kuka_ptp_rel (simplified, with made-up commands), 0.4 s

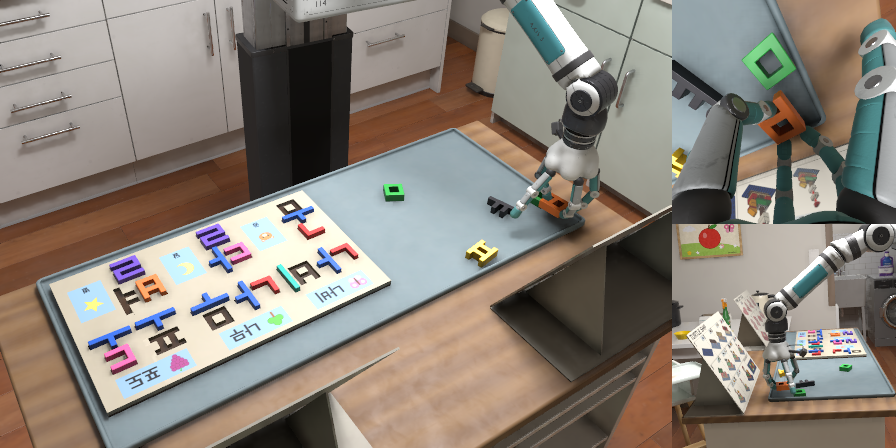R joints -18 74 53 0 53 4, 723 222 849, 0 0 -100, 97 24 0, 38, tips 0 -27 147, 103 -34 137, 16 23 146, -15 22 147, -103 -33 137. Torso joints 785. Base. Camera 1476 -678 1698, -68 35 -65, 45 89 1

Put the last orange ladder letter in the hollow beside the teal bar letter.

PTP_REL {A1 4.68, A2 -7.85, A3 11.45, A4 -0.10, A5 -3.73, A6 16.27}
GRIP(22.8)
